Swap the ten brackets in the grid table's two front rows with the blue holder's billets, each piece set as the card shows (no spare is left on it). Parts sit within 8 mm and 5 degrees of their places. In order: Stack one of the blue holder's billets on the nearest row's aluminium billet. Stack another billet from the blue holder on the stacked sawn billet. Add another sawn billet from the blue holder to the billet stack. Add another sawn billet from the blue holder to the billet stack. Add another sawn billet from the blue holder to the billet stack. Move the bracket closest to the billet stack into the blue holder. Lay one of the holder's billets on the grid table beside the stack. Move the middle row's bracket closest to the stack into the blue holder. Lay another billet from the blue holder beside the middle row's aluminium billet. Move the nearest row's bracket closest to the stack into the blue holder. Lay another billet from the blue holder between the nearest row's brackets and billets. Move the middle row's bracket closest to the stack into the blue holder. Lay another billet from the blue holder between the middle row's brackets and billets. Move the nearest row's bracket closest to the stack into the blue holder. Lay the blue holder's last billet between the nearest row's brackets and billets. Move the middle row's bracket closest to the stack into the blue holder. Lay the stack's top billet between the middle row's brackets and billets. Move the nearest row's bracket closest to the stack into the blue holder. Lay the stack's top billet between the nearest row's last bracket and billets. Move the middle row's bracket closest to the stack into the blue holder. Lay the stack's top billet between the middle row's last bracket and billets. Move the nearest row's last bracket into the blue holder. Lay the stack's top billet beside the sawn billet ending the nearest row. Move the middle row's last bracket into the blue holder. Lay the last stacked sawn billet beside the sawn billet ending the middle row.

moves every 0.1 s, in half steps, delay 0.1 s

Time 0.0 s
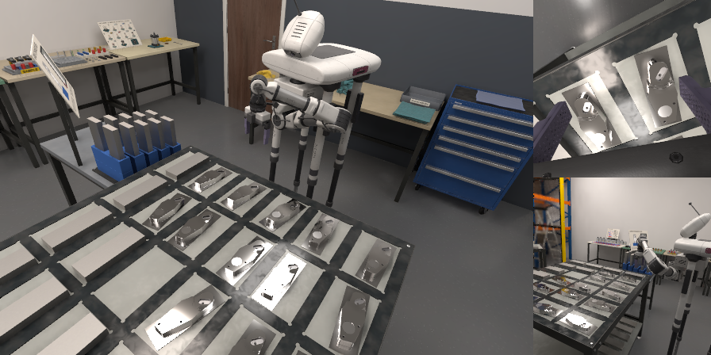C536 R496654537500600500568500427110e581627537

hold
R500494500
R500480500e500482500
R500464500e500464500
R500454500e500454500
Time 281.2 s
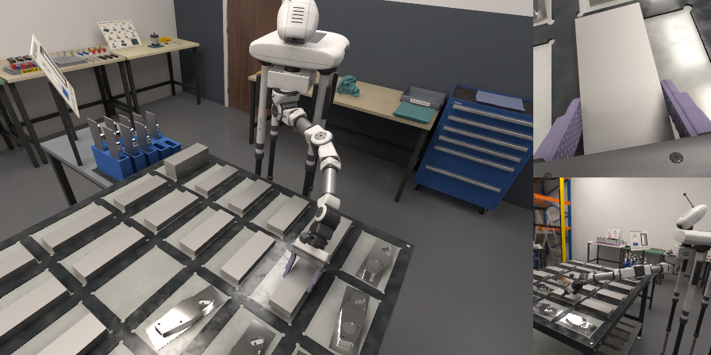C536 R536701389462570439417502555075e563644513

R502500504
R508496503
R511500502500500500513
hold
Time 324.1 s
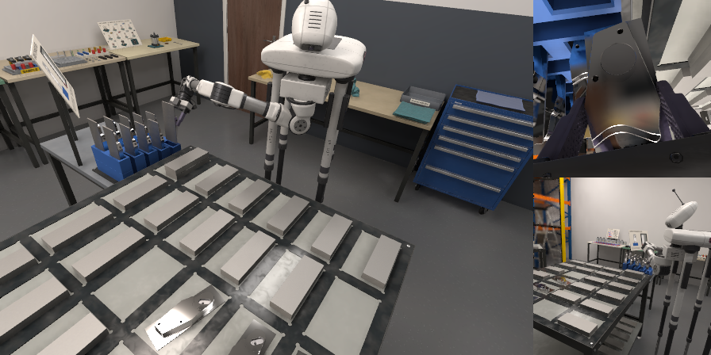C536 R381673603463570439587503450068e456619570

R478508522498510499500
R488500507
R496498502500502500500
hold
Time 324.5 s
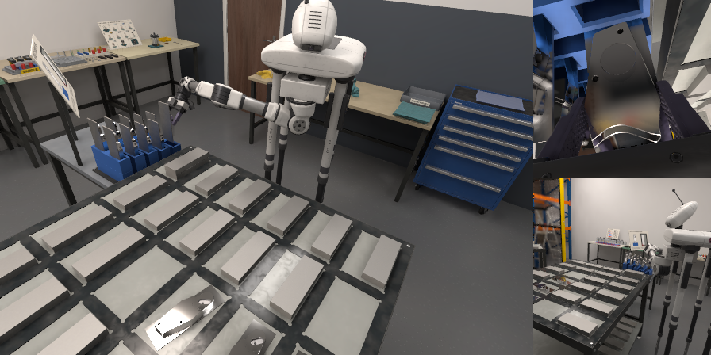C536 R377675608460570441583501445068e456621573

R501496498
R501498498
R500508500
R502520501497502501500
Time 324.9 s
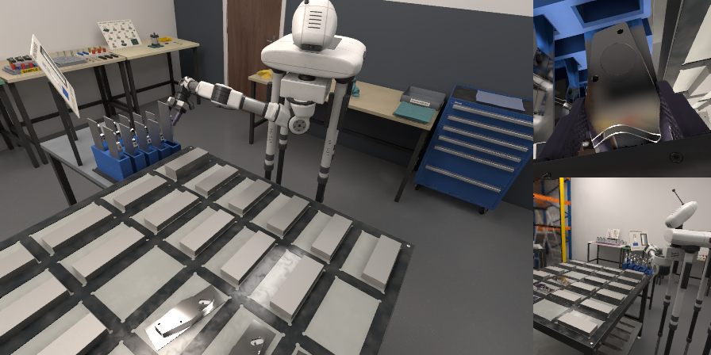C536 R377675607460571441583501445068e456622573

R503526499
R501524498499500502500
R498520496
R496520495
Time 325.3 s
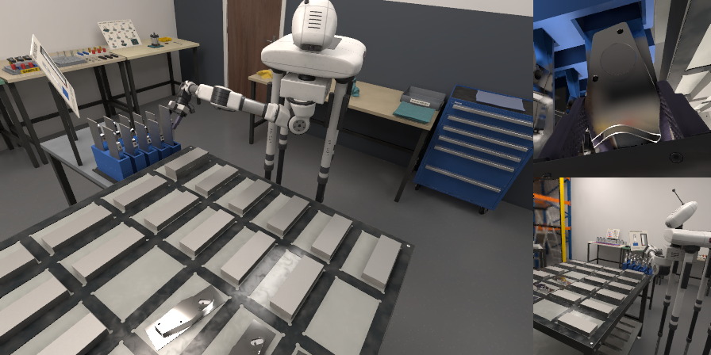C536 R377681607460570441583501444068e455624572

R498530496
R501538498
R503544502
R504544505
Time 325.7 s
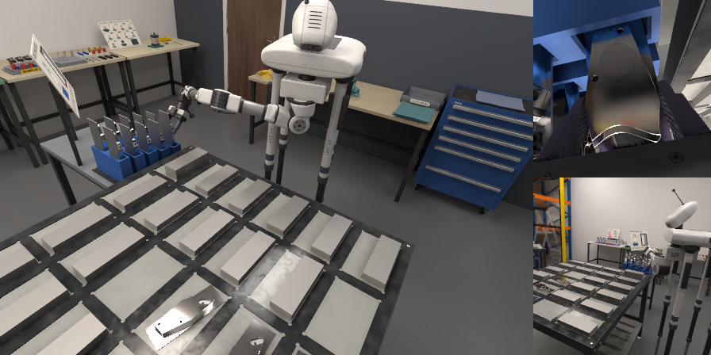C536 R376689607460570441583501444068e454629573

R502536504
R502526501
R502512501
hold
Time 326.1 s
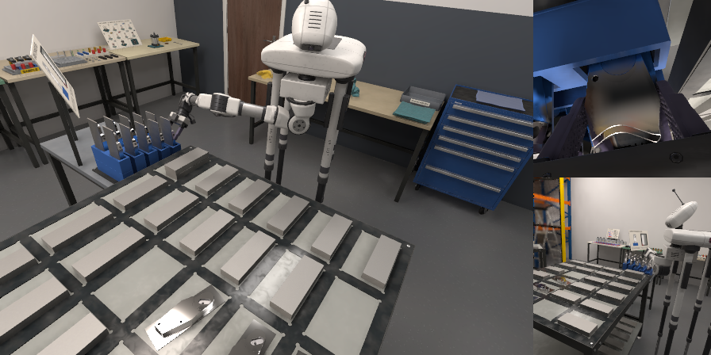C536 R377697607460570441583501444068e454632574

hold
R500500500500500500514
hold
hold
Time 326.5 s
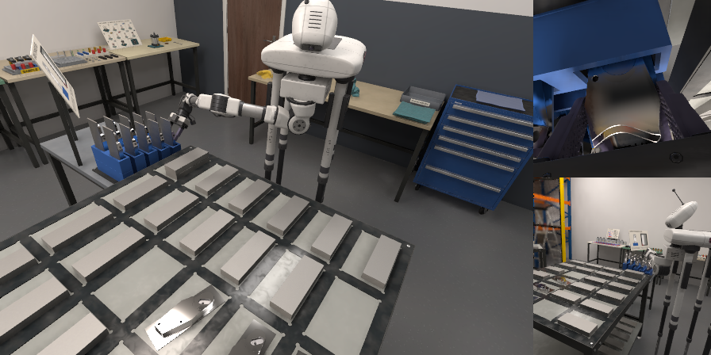C536 R376697607460570441583501444077e454632574

hold
R503498502
R507492507
R514478519
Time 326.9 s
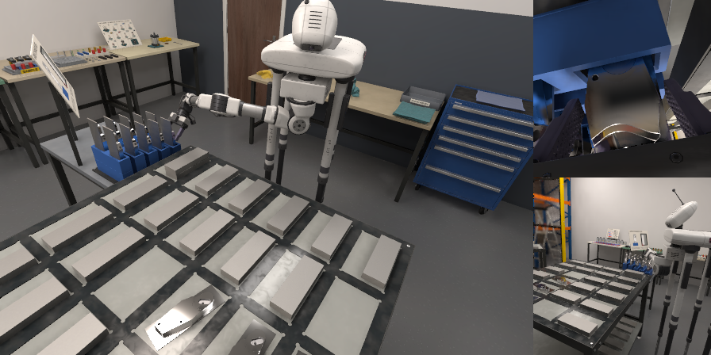C536 R377696608460570441583501444082e454632574

R520464531
R528462531505500496500
R535472519510500492500
R541482504518500488514
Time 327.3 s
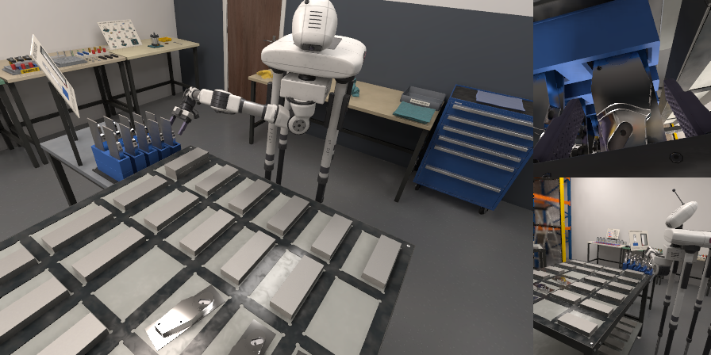C536 R383689613461573444583501444082e454627574

R551488493524500482500
R554490481529500479500
R554492474531500480500
R550494469531498480500
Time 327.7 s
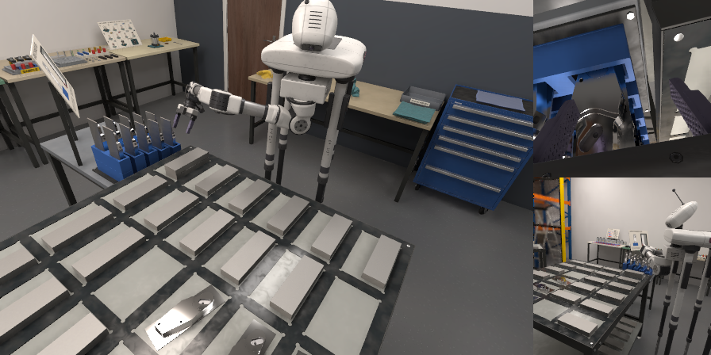C536 R394687610472587460583501444096e455623557

R548496465530498477500
R544496460531500475500
R537496455532500478500
R531496451532500478500
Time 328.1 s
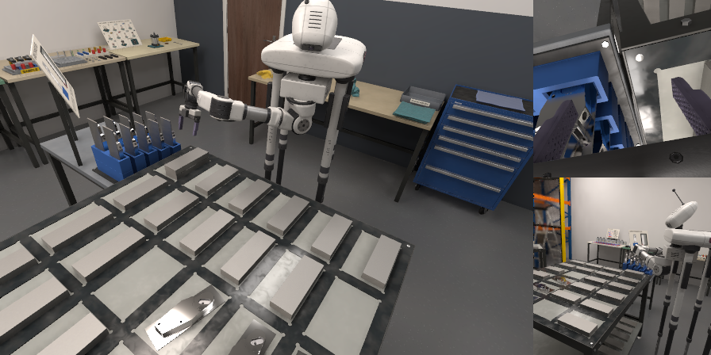C536 R404686602486597481583501444096e460624537

R526496447530500477500
R521494444530500477500
R519494440529500479500
R515492438531500480500
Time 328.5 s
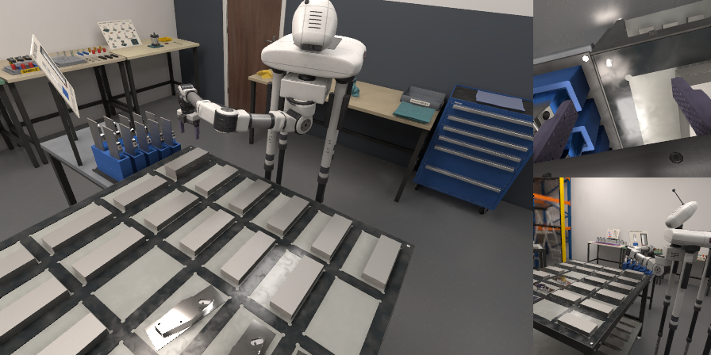C536 R409685590502600504583501444096e466630520

R513492438532500478500
R509492436530500477500
R509492436529500479500
R509492433529500479500
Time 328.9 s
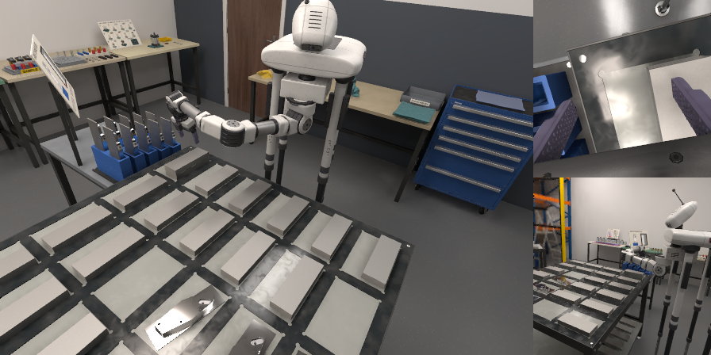C536 R412683576517595527583501444096e474638508

R509490433529500479500
R508490435529500479500
R508490435529500479500
R507490440528500480500
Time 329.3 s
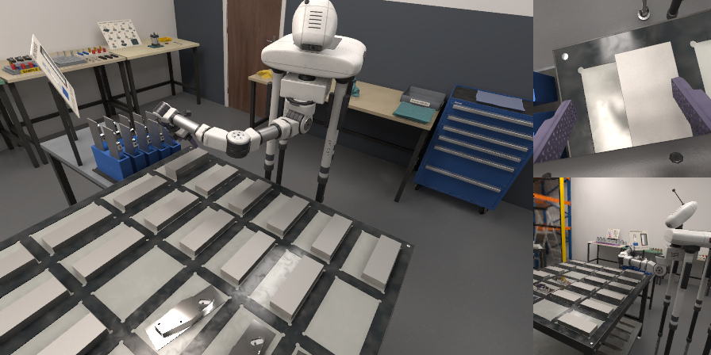C536 R414681562531582547583501444096e479646503

R505490450523500484500
R503494463515500488500e505504496
R502496475510500492500e502490497
R500498486505500496500e501490498
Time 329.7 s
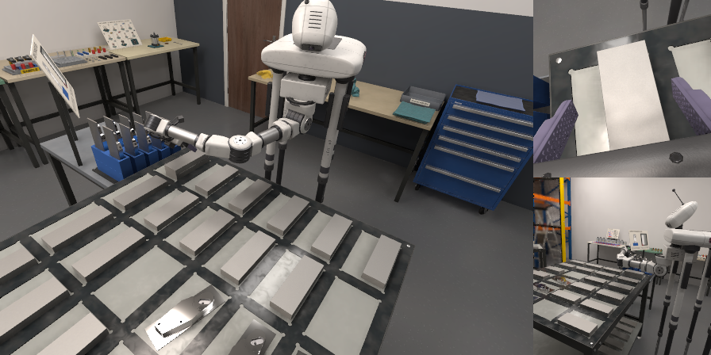C536 R415679553538572558583501444096e480647502

Re500496500
R500500500
hold
hold
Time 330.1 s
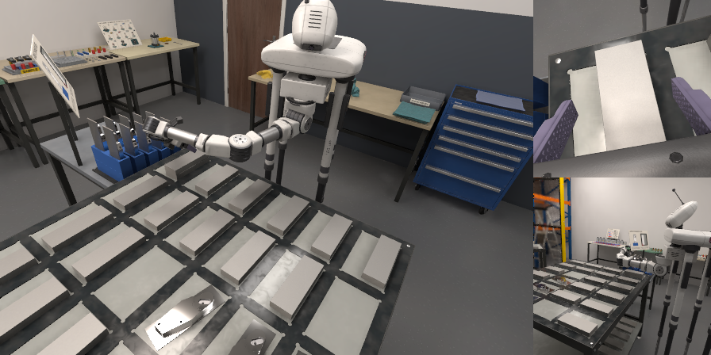C536 R415679553538572558583501444096e480647502

R500518500501500498500
R500540500
R500560500
R500568500
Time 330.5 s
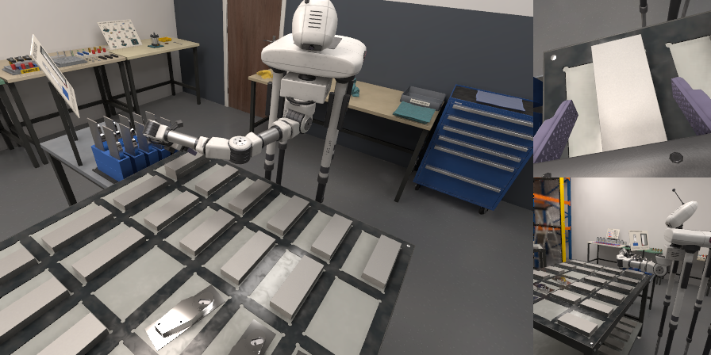C536 R415687553539571559583500444096e480651502

R500562500
R500546500
R500524500
hold
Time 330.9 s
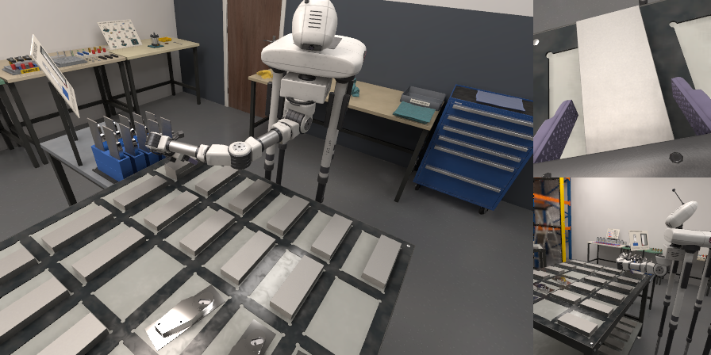C536 R415697553539571559583500444096e480656502

hold
R500500500500500500460
R500500500500500500460
R500500500500500500460
R500500500500500500460
R500500500500500500460
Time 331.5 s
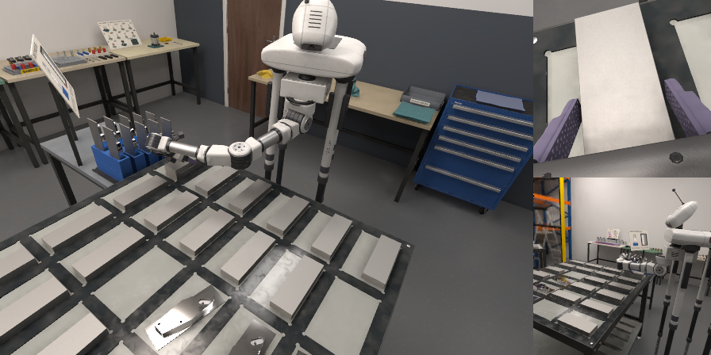C536 R415697553539571559583500444075e480656502

R500500500500500500490
R500498500500500500490
R500484500500500500490
R500468500
R500448500
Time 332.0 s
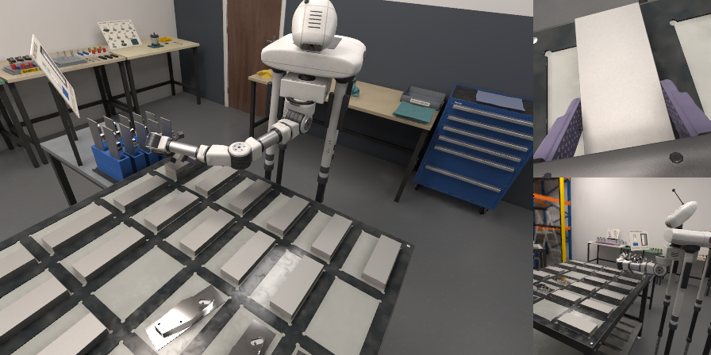C536 R415695553539571558583500444075e480655502

R499436497
R499452497
hold
hold
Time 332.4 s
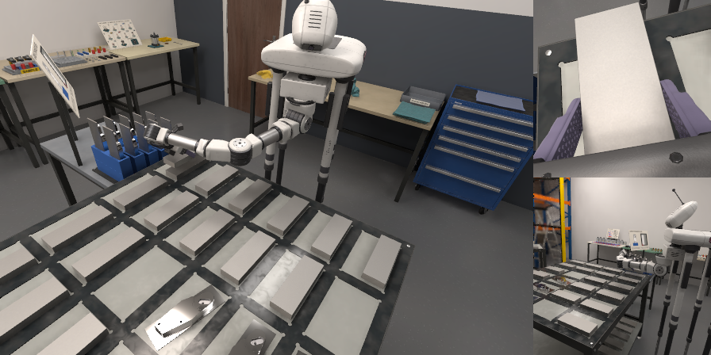C536 R415687552539571558583500444075e480651502

hold
hold
R504494493501496498500
R513494485501492498500
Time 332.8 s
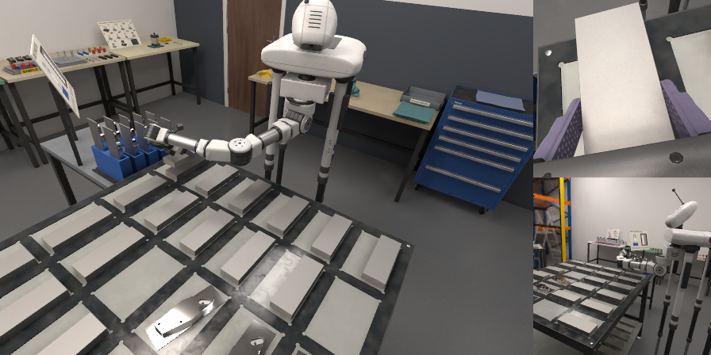C536 R415687552538571559584500445075e481651501

R527492467500484500500e547502459
R539492454500478500500e571502444
R551492438503470499500e592504434
R558492428503466499500
